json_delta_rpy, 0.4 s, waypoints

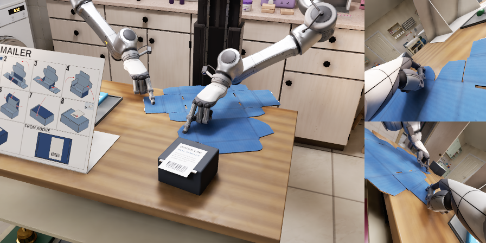R 545 -135 793, 19 15 -97, 75 62 25, 0, tips 28 89 96, 27 122 131, 5 44 69, -10 43 72. L 679 107 796, 24 -8 -97, -92 29 -25, 0, tips 28 -88 98, 26 -117 133, 5 -44 70, -11 -43 71. Base. Camera 1655 338 1410, -82 -24 -51, -29 96 1

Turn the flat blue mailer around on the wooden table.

{"right": {"position": {"x": -47.7, "y": 1.5, "z": -2.9}, "rotation": {"roll": -0.7, "pitch": 1.0, "yaw": 10.0}, "thumb": {"thumb_x": -0.2, "thumb_y": 1.5, "thumb_z": -1.5}, "index": {"index_x": 3.6, "index_y": -7.7, "index_z": 3.2}, "middle": {"middle_x": 0.9, "middle_y": -1.0, "middle_z": 0.4}, "ring": {"ring_x": -0.4, "ring_y": -0.7, "ring_z": 0.5}}, "left": {"position": {"x": -15.0, "y": -38.2, "z": -5.9}, "rotation": {"roll": 0.5, "pitch": 1.5, "yaw": -5.1}, "thumb": {"thumb_x": 0.8, "thumb_y": -2.9, "thumb_z": -3.9}, "index": {"index_x": -0.8, "index_y": 9.4, "index_z": 2.8}, "middle": {"middle_x": 0.2, "middle_y": 0.0, "middle_z": -0.4}, "ring": {"ring_x": 0.0, "ring_y": 0.0, "ring_z": -0.1}}, "base": {"forward": 0.0, "left": 0.1, "turn_left": 0.0}}
